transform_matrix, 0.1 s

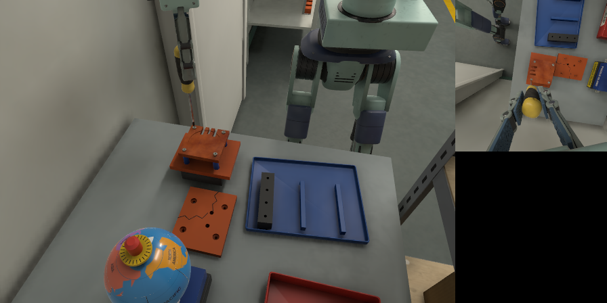R 404 -404 267, 1 -1 -100, 94 33 0, 32. Base. Camera 902 -241 589, -65 -12 -75, -15 99 -3
matrix: -0.330 0.944 0.006 0.404 0.944 0.330 -0.012 -0.404 -0.013 0.001 -1.000 0.267; gripper: 0.032
base: 0.000 0.000 0.000

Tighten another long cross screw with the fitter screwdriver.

matrix: -0.729 0.685 0.002 0.402 0.685 0.729 -0.006 -0.405 -0.005 -0.003 -1.000 0.267; gripper: 0.023
